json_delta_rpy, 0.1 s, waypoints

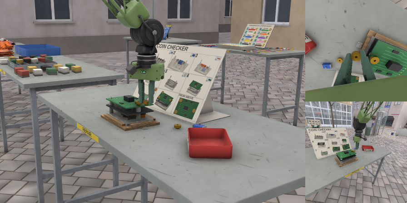R 869 -44 945, 0 1 -100, -59 81 1, 23. Base. Camera 264 -1069 1245, 51 83 -24, 85 -52 0

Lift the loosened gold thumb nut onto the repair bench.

{"arm": {"position": {"x": -0.6, "y": -28.0, "z": -12.4}, "rotation": {"roll": -0.1, "pitch": -0.1, "yaw": -11.1}, "grip": 0.12}, "base": {"forward": 0.0, "left": 0.4, "turn_left": 0.0}}
